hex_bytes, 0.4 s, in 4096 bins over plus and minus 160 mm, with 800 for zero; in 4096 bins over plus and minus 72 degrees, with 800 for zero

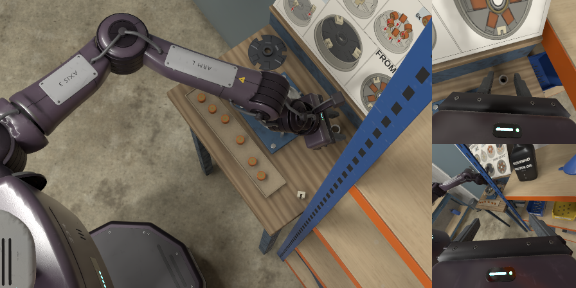R 106 975 -169, 14 51 85, 81 43 -39, 110. L 218 1224 389, 61 78 13, 22 0 -98, 45. Base. Camera 1291, -4 96 28, 100 4 0

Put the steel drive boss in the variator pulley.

80080080080080080000079F80687E802811802E4C800800800
